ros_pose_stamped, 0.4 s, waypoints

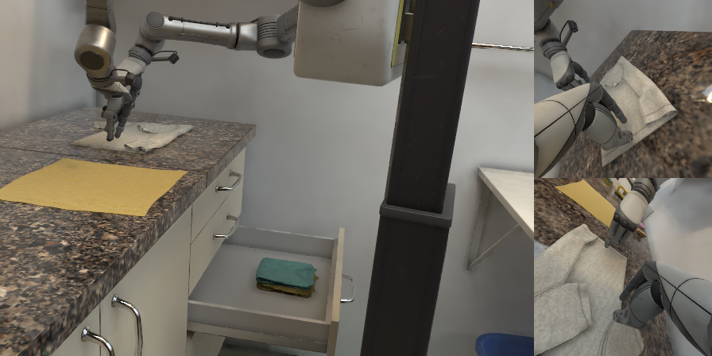R 709 -245 467, 14 -1 -99, 8 100 0, 10, tips 15 32 134, 17 69 135, 7 47 80, -11 43 72. L 615 -72 448, 14 2 -99, -14 99 0, 8, tips 16 -34 134, 17 -67 135, 6 -48 81, -11 -43 72. Base. Camera -152 1000 742, 31 -91 -28, -93 -35 8
right_pose: {position: {x: 0.7094, y: -0.2450, z: 0.4672}, orientation: {x: 0.041, y: 0.997, z: -0.003, w: 0.070}}
right_gripper: {position: 0.0102}
right_thumb: {thumb_x: 0.0154, thumb_y: 0.0317, thumb_z: 0.1345}
right_index: {index_x: 0.0166, index_y: 0.0692, index_z: 0.1355}
right_middle: {middle_x: 0.0069, middle_y: 0.0469, middle_z: 0.0804}
right_ring: {ring_x: -0.0107, ring_y: 0.0434, ring_z: 0.0716}
left_pose: {position: {x: 0.6147, y: -0.0715, z: 0.4480}, orientation: {x: -0.072, y: 0.995, z: 0.004, w: 0.070}}
left_gripper: {position: 0.0078}
left_thumb: {thumb_x: 0.0157, thumb_y: -0.0335, thumb_z: 0.1345}
left_index: {index_x: 0.0167, index_y: -0.0675, index_z: 0.1353}
left_middle: {middle_x: 0.0064, middle_y: -0.0476, middle_z: 0.0807}
left_ring: {ring_x: -0.0108, ring_y: -0.0435, ring_z: 0.0715}
base: {forward: 0.0000, left: 0.0000, turn_left: 0.000}

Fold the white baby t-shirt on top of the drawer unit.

right_gripper: {position: 0.0099}
right_thumb: {thumb_x: 0.0153, thumb_y: 0.0319, thumb_z: 0.1347}
right_index: {index_x: 0.0162, index_y: 0.0691, index_z: 0.1357}
right_middle: {middle_x: 0.0060, middle_y: 0.0468, middle_z: 0.0800}
right_ring: {ring_x: -0.0107, ring_y: 0.0439, ring_z: 0.0710}
left_pose: {position: {x: 0.6304, y: -0.0725, z: 0.4657}, orientation: {x: -0.072, y: 0.995, z: 0.004, w: 0.071}}
left_gripper: {position: 0.0080}
left_thumb: {thumb_x: 0.0159, thumb_y: -0.0338, thumb_z: 0.1347}
left_index: {index_x: 0.0167, index_y: -0.0677, index_z: 0.1350}
left_middle: {middle_x: 0.0063, middle_y: -0.0475, middle_z: 0.0806}
left_ring: {ring_x: -0.0108, ring_y: -0.0434, ring_z: 0.0720}
base: {forward: -0.0001, left: 0.0000, turn_left: 0.000}
